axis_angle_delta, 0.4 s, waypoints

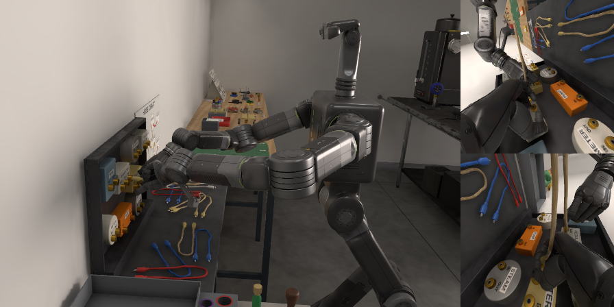R 636 79 987, 72 0 -70, 0 100 0, 0, tips 18 40 105, 20 49 107, 6 46 62, -10 43 55, -22 42 50. L 607 223 1042, 86 -9 -50, 17 98 10, 13, tips 18 -27 106, 17 -67 108, 6 -44 74, -10 -40 66, -21 -39 59. Base. Camera 326 1339 1513, 2 -96 -29, -100 -3 4

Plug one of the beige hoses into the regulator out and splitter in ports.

right position: -0.6 0.6 0.1; rotation: 0.21 -0.21 -0.95 0.4; thumb: 0.2 1.4 -0.8; index: 0.3 -1.3 -1.0; middle: 0.0 -0.1 0.1; ring: 0.0 -0.1 0.1; little: 0.0 0.0 0.0
left position: 0.2 0.0 -0.1; rotation: -0.08 1.00 -0.02 0.1; gripper: 1.4; thumb: 0.0 0.0 0.0; index: 0.0 0.0 0.0; middle: 0.0 0.0 0.0; ring: 0.0 0.0 0.0; little: 0.0 0.0 -0.1
base: 0.0 0.0 0.0
